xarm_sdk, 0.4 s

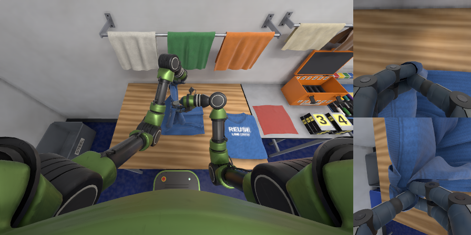R 479 0 1090, 23 56 -80, 1 -82 -57, 0, tips 0 -5 140, 12 5 143, -12 7 144. L 674 2 1089, 41 17 -90, -1 -98 -19, 0, tips 0 2 139, 12 -4 143, -12 -6 144. Base. Head 0 60. Camera 101 -1 1644, 50 0 -87, 0 -100 0
right.set_servo_cartesian([478.9, -0.4, 1089.5, -144.5, -11.3, -7.1])
right.set_gripper_position(0)
right.move_thumb(0.0, -4.6, 139.9)
right.move_index(11.5, 5.3, 143.2)
right.move_middle(-11.5, 6.7, 143.6)
left.set_servo_cartesian([674.3, 2.1, 1089.1, -168.2, -23.6, -5.2])
left.set_gripper_position(0)
left.move_thumb(0.0, 2.3, 139.5)
left.move_index(11.5, -4.2, 143.2)
left.move_middle(-11.5, -5.8, 144.4)
base.move(0.0, 0.0, 0.0)
head.move(-0.1, 60.1)

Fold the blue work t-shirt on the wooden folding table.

right.set_servo_cartesian([481.2, -12.0, 1086.7, -144.3, -11.1, -7.1])
right.move_thumb(0.0, 16.2, 126.9)
right.move_index(11.5, -12.3, 133.9)
right.move_middle(-11.5, -12.8, 133.4)
left.set_servo_cartesian([676.1, -10.2, 1086.5, -167.0, -23.5, -5.9])
left.move_thumb(0.0, -16.9, 127.3)
left.move_index(11.5, 13.6, 133.9)
left.move_middle(-11.5, 15.0, 132.4)
base.move(0.0, -0.2, 0.0)
